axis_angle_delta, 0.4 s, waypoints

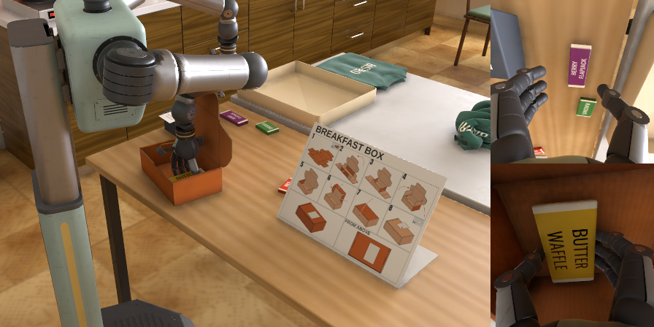R 284 108 27, 1 1 -100, -16 99 0, 70, tips 0 -48 145, 23 40 146, 0 40 146, -23 40 146. L 564 495 133, -1 -1 -100, 95 32 -1, 75, tips 0 47 145, 23 -45 146, 0 -46 146, -23 -46 147. Base. Camera -129 -1431 1011, 32 80 -51, 93 -37 0

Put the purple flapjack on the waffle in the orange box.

right position: -0.5 -0.2 -0.6; gripper: 5.6; thumb: 0.0 1.4 -0.1; index: 0.0 -0.8 -0.1; middle: 0.0 -0.7 -0.1; ring: 0.0 -0.7 -0.1
left position: 0.9 -0.4 -5.0; gripper: 5.7; thumb: 0.0 -1.0 0.0; index: 0.0 1.1 0.0; middle: 0.0 1.1 0.0; ring: 0.0 1.0 0.0
base: 0.0 0.0 0.0
